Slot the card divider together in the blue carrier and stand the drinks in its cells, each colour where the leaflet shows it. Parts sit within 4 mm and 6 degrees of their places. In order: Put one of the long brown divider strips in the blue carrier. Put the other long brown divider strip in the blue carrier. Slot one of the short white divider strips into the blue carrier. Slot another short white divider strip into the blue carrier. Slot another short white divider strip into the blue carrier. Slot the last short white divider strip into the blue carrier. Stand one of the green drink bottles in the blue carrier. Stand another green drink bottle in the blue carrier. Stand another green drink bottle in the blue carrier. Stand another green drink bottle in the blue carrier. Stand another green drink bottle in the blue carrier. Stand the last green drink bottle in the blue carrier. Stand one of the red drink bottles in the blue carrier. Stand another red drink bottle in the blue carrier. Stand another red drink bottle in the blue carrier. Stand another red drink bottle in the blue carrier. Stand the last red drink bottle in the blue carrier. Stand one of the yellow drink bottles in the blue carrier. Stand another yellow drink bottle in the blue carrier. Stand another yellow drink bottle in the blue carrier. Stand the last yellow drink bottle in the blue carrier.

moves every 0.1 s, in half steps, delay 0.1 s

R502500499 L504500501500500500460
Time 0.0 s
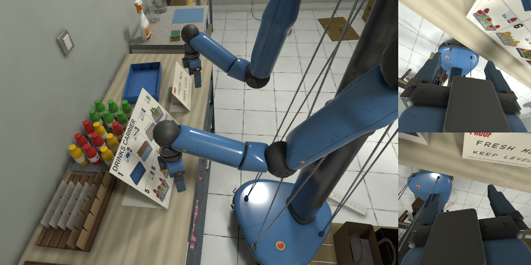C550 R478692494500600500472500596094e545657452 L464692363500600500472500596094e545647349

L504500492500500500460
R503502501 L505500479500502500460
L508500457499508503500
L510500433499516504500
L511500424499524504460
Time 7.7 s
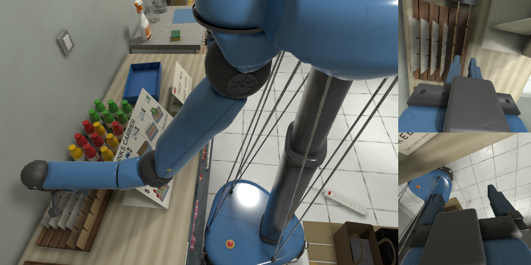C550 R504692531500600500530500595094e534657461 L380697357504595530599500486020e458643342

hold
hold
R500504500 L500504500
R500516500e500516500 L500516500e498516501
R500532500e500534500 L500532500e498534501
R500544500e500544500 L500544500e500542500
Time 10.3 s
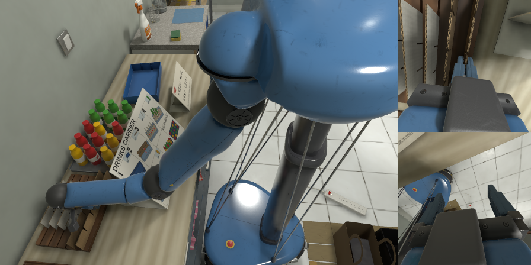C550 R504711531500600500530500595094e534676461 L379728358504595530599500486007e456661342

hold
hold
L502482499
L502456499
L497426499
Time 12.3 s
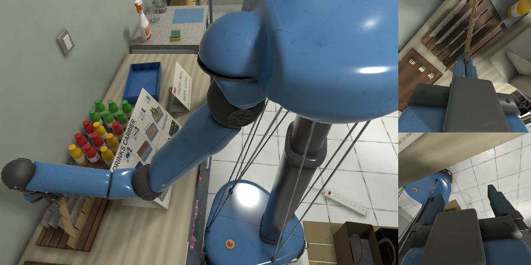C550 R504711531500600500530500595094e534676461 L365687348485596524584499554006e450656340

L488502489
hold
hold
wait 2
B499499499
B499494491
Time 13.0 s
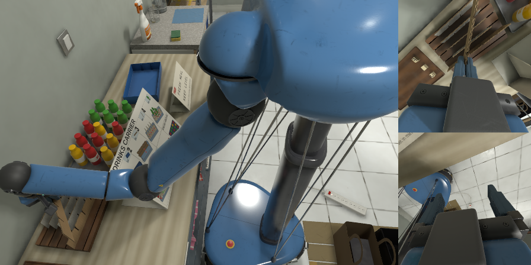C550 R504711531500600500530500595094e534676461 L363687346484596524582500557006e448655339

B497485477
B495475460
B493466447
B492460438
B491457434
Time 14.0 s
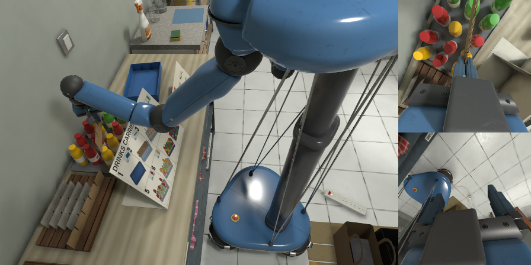C550 R575712563500600500561500579094e579676486 L379687438493596527597500525006e456655401

B500494489
B504496489
B510492476
B516485459
B522478447
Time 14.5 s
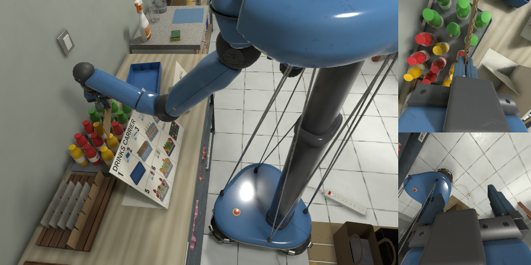C550 R589710564500600501567499574094e587676489 L383687456496596529599499517006e458655414

B525473437
B526472432
B525473433
L500498493 B524475438
B520479446
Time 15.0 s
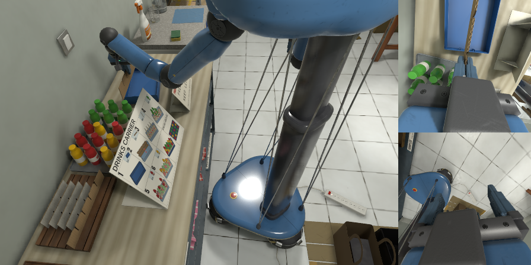C550 R623712576500600500583500556094e603676501 L398688519502596528600500493006e460655459

B515485458
B510491473
B505496488
hold
hold
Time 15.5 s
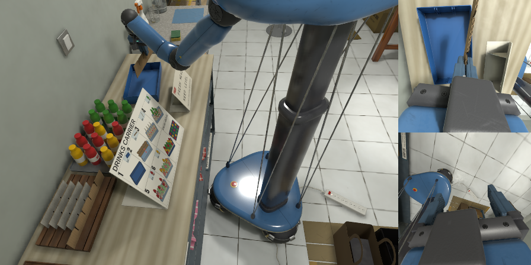C550 R644712577500600500590500544094e614676506 L413687551506596527598500479006e466655484

hold
hold
hold
hold
hold
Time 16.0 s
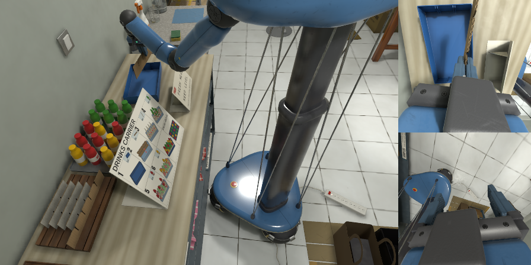C550 R643711576500600500590500544094e613676506 L412687550506596528598500480006e466655483

hold
hold
E502499
E519496
E548490
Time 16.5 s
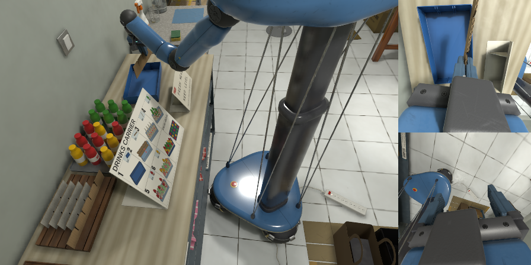C550 R643711576500600500590500544094e614676506 L412687550506596528598500480006e466655483

E580484
E601480
E602480
E582484
E549490
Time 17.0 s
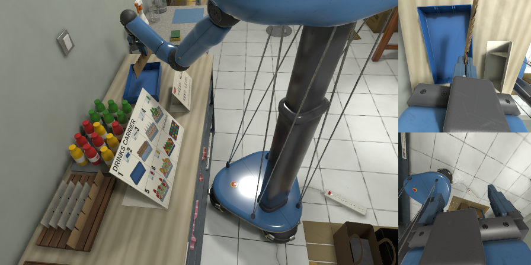C550 R643711576500600500590500544094e614676506 L412687550506596528598500480006e466655483

hold
hold
hold
hold
hold
hold
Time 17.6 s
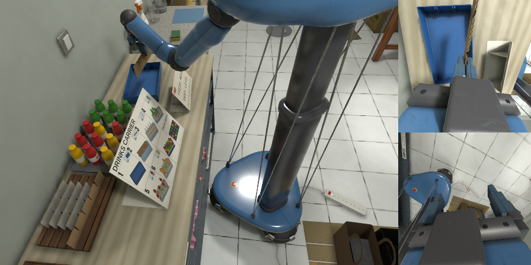C550 R643711576500600500590500544094e614676506 L412687550506596528598500480006e466655483

L490508504500498500500
L482522509500494500500
L477548512500484500500
L479574511498476501500
L485588507498472501500
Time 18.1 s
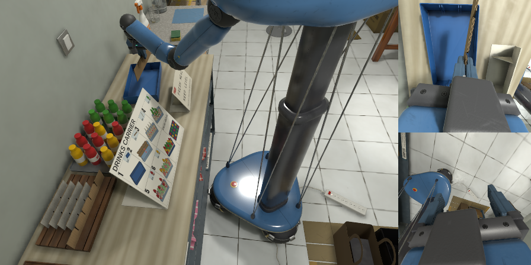C550 R643711576500600500590500544094e614676506 L408695552504596528599499488006e465654484

L492586503501474502500
L497566499501484502500
L499542498
L500520500
hold
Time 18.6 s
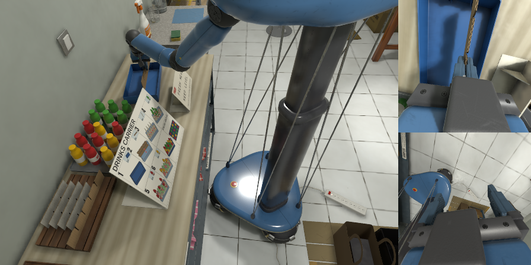C550 R643711576500600500590500544094e614676506 L407713553499596528600500503006e467655483

L500500500
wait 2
L502504499
L502510499
L500514500
L501514502
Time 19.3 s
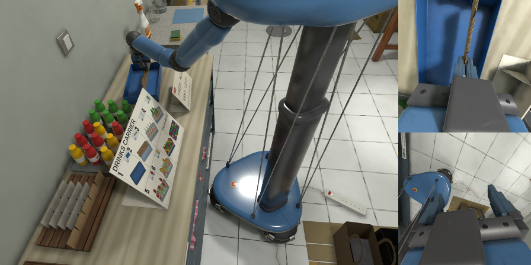C550 R643711576500600500590500544094e614676506 L407714553499596528600500503006e467656483

L500508504
L499504510
L499504506503500501500
L500506500504500500500
L501508497504500500500
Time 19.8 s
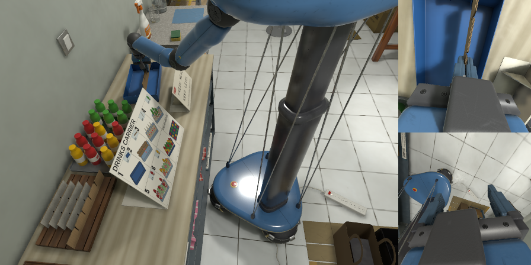C550 R643711576500600500590500544094e614676506 L407717554499596528600500503006e466655484

L501506497
L501504497503500501500
hold
hold
hold
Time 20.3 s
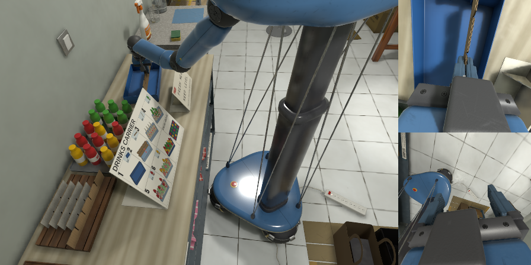C550 R643711576500600500590500544094e614676506 L407719553499595531600500503006e467656482

L500510500
L500524500
L499538498
L501546497
L502536499
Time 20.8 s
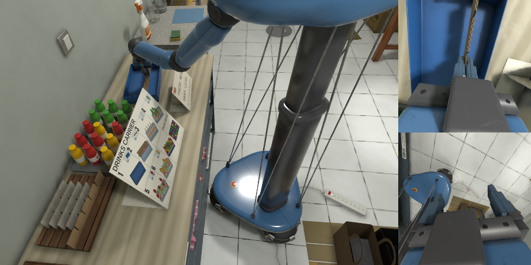C550 R643711576500600500590500544094e614676506 L407723553499595531600500502006e466655483

L500520500500500500511
hold
hold
hold
hold
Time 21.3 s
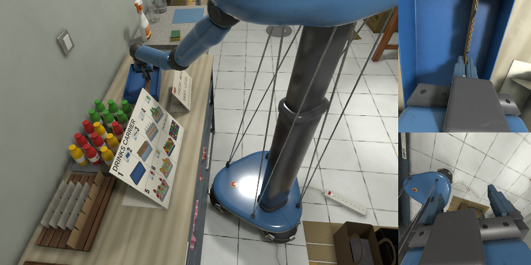C550 R643711576500600500590500544094e614676506 L407729553499595531600500502006e466654484

hold
hold
hold
L500476500
L499452498500500500504
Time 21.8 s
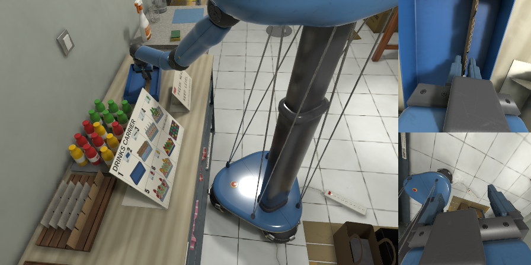C550 R643711576500600500590500544094e614676506 L407729553499595531600500502017e466654484

L498432489500504500500
L495422477500510500500
L491420460500518500500
L487426446500524500500
L485434436499528498500
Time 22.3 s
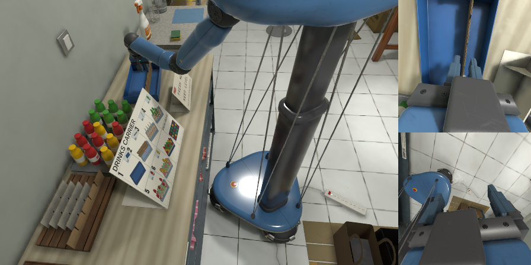C550 R644711576500600500590500544094e614676506 L406711549501595531600500495021e467657480

L484440430499530498500
L481448425500530500500
L481456422500528500500
L482472424500522500500
L482486431500516500500
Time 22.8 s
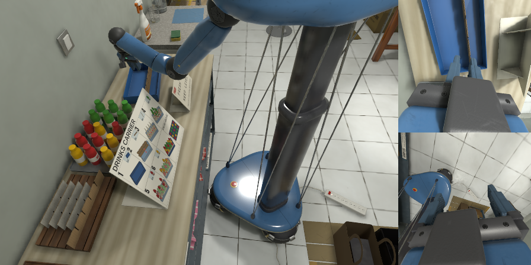C550 R643711576500600500590500544094e614676506 L401695529509595529595500469021e463658472

L488498448499508498500
L491502468
L496504486
hold
L500500500
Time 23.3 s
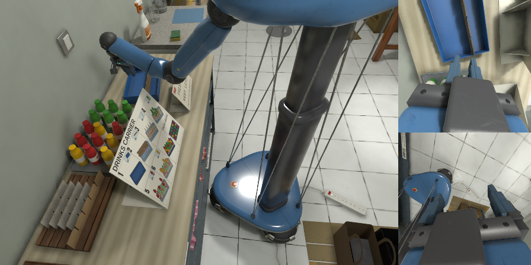C550 R643711576500600500590500544094e614676506 L398694517512595529593500462021e461659467

hold
hold
B495503505
B486510512
B476517521
